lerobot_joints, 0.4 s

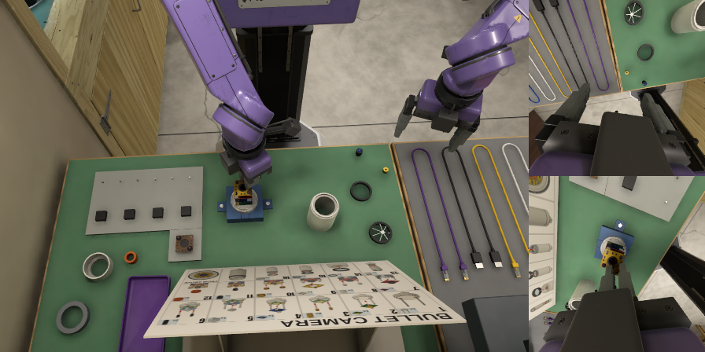R joints 141 -1 23 103 -7 -48 108, 477 -96 111, 0 0 -100, -87 -49 0, 11. L joints 145 52 35 119 -42 -84 48, 440 252 174, 0 0 -100, -39 -92 0, 94. Torso joints 766. Base. Camera 833 -86 796, -46 3 -89, 6 100 0
{"right_j1.pos": 141.4, "right_j2.pos": -1.4, "right_j3.pos": 23.3, "right_j4.pos": 103.5, "right_j5.pos": -7.2, "right_j6.pos": -48.4, "right_j7.pos": 108.1, "right_grip.pos": 12, "left_j1.pos": 144.6, "left_j2.pos": 52.2, "left_j3.pos": 34.8, "left_j4.pos": 118.5, "left_j5.pos": -41.9, "left_j6.pos": -83.7, "left_j7.pos": 48.1, "left_grip.pos": 100, "t1.pos": 766.1, "forward.pos": 0.0, "left.pos": 0.0, "turn_left.pos": 0.0}

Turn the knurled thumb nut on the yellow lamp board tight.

{"right_j1.pos": 145.3, "right_j2.pos": -12.6, "right_j3.pos": 15.8, "right_j4.pos": 103.1, "right_j5.pos": 13.8, "right_j6.pos": -47.0, "right_j7.pos": 146.7, "right_grip.pos": 9, "left_j1.pos": 144.6, "left_j2.pos": 52.2, "left_j3.pos": 34.8, "left_j4.pos": 118.4, "left_j5.pos": -41.8, "left_j6.pos": -83.7, "left_j7.pos": 48.1, "left_grip.pos": 100, "t1.pos": 765.4, "forward.pos": 0.0, "left.pos": 0.0, "turn_left.pos": 0.0}
